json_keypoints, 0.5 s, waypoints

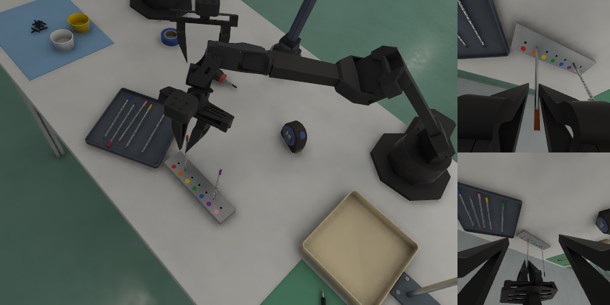R 312 -77 166, 40 36 -84, -68 73 0, 66. L 498 44 123, 48 12 -87, -23 97 1, 13. Camera 785 295 713, -48 -25 -84, -63 77 14
{"right": {"points": [263.6, -120.4, 266.8, 340.7, -108.2, 166.0, 282.4, -45.0, 165.7]}, "left": {"points": [440.3, 29.8, 227.4, 494.1, 59.9, 123.2, 501.7, 28.1, 123.0]}}

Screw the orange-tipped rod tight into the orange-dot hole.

{"right": {"points": [263.6, -120.3, 266.6, 340.7, -108.3, 165.8, 282.4, -45.0, 165.5]}, "left": {"points": [440.3, 27.1, 233.6, 493.0, 60.8, 129.9, 502.8, 29.5, 129.9]}}
